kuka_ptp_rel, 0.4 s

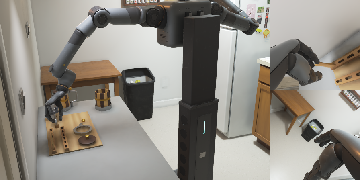R joints -29 61 57 134 80 -89 13, 374 -478 1343, 0 0 -100, 100 0 0, 96, tips 17 -13 122, 29 106 123, 6 107 125, -18 107 121. L joints -6 101 -75 64 -95 28 -101, 47 789 986, -39 -4 -92, 6 -100 2, 20, tips 16 -28 124, 25 -65 125, 6 -65 125, -13 -40 66. Torso joints 893. Base. Camera -1295 1072 1603, 82 -45 -34, -49 -87 -3

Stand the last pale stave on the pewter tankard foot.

R: PTP_REL {A1 0.03, A2 0.07, A3 -0.11, A4 -0.14, A5 -0.03, A6 0.07, A7 -0.04}
L: PTP_REL {A1 -3.56, A2 -6.76, A3 -1.49, A4 -11.08, A5 1.59, A6 -12.29, A7 -12.06}
L: GRIP(19.7)
